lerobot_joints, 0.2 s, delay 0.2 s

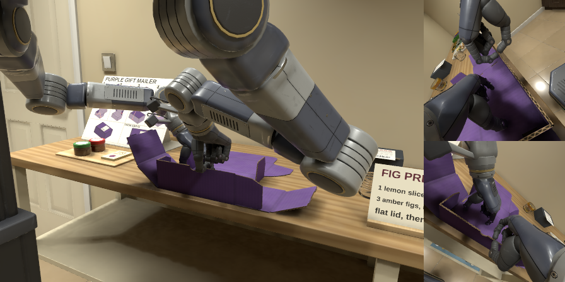R joints 31 48 -95 118 13 -97 75, 392 -37 70, 0 0 -100, 100 1 0, 0, tips 18 39 103, 21 56 106, 6 45 62, -10 43 57, -22 42 51. L joints 33 61 -90 78 91 -59 -53, 470 30 16, 0 -1 -100, -2 100 -1, 53, tips 16 0 124, 15 -92 126, 6 -43 74, -10 -40 66, -21 -39 60. Torso joints 636. Base. Camera -258 -387 329, 86 45 -23, 46 -89 2
{"right_j1.pos": 31.0, "right_j2.pos": 47.9, "right_j3.pos": -94.8, "right_j4.pos": 117.9, "right_j5.pos": 13.0, "right_j6.pos": -97.3, "right_j7.pos": 75.1, "right_grip.pos": 0, "right_thumb_x.pos": 17.6, "right_thumb_y.pos": 39.4, "right_thumb_z.pos": 103.5, "right_index_x.pos": 21.1, "right_index_y.pos": 56.0, "right_index_z.pos": 105.8, "right_middle_x.pos": 6.5, "right_middle_y.pos": 45.3, "right_middle_z.pos": 62.5, "right_ring_x.pos": -9.7, "right_ring_y.pos": 43.0, "right_ring_z.pos": 56.8, "right_little_x.pos": -22.0, "right_little_y.pos": 41.8, "right_little_z.pos": 51.2, "left_j1.pos": 33.4, "left_j2.pos": 61.5, "left_j3.pos": -90.1, "left_j4.pos": 78.1, "left_j5.pos": 91.0, "left_j6.pos": -58.5, "left_j7.pos": -52.6, "left_grip.pos": 55, "left_thumb_x.pos": 15.7, "left_thumb_y.pos": 0.0, "left_thumb_z.pos": 124.2, "left_index_x.pos": 15.4, "left_index_y.pos": -92.0, "left_index_z.pos": 125.9, "left_middle_x.pos": 6.2, "left_middle_y.pos": -43.4, "left_middle_z.pos": 74.1, "left_ring_x.pos": -10.0, "left_ring_y.pos": -40.2, "left_ring_z.pos": 66.3, "left_little_x.pos": -21.4, "left_little_y.pos": -39.2, "left_little_z.pos": 59.6, "t1.pos": 635.6, "forward.pos": 0.0, "left.pos": 0.0, "turn_left.pos": 0.0}

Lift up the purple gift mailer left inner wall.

{"right_j1.pos": 37.2, "right_j2.pos": 50.4, "right_j3.pos": -90.5, "right_j4.pos": 126.1, "right_j5.pos": 19.8, "right_j6.pos": -102.7, "right_j7.pos": 70.5, "right_grip.pos": 9, "right_thumb_x.pos": 17.6, "right_thumb_y.pos": 30.4, "right_thumb_z.pos": 105.5, "right_index_x.pos": 19.5, "right_index_y.pos": 63.5, "right_index_z.pos": 106.8, "right_middle_x.pos": 6.5, "right_middle_y.pos": 44.6, "right_middle_z.pos": 69.1, "right_ring_x.pos": -9.7, "right_ring_y.pos": 42.2, "right_ring_z.pos": 61.2, "right_little_x.pos": -21.4, "right_little_y.pos": 40.8, "right_little_z.pos": 54.7, "left_j1.pos": 32.0, "left_j2.pos": 61.1, "left_j3.pos": -91.5, "left_j4.pos": 76.2, "left_j5.pos": 89.3, "left_j6.pos": -58.0, "left_j7.pos": -51.9, "left_grip.pos": 58, "left_thumb_x.pos": 14.6, "left_thumb_y.pos": 0.0, "left_thumb_z.pos": 124.6, "left_index_x.pos": 14.4, "left_index_y.pos": -100.0, "left_index_z.pos": 124.8, "left_middle_x.pos": 6.2, "left_middle_y.pos": -43.9, "left_middle_z.pos": 74.1, "left_ring_x.pos": -10.0, "left_ring_y.pos": -40.2, "left_ring_z.pos": 66.4, "left_little_x.pos": -20.7, "left_little_y.pos": -39.3, "left_little_z.pos": 59.5, "t1.pos": 634.6, "forward.pos": 0.0, "left.pos": 0.0, "turn_left.pos": 0.0}
